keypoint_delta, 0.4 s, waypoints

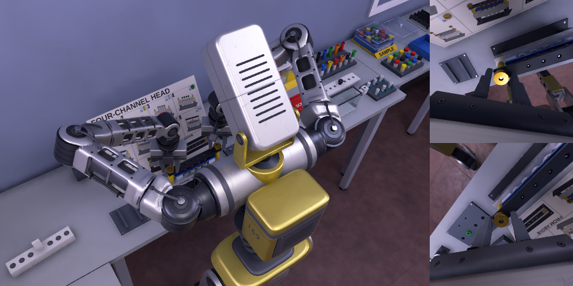R 41 1061 894, 0 100 0, -100 0 -1, 35. L -115 1061 790, 0 100 0, 100 0 2, 34. Base. Camera 1216, 2 76 65, 100 -3 0

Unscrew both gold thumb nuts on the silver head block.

R500500500466500487534500513 L500500500466500488534500512 B500500500
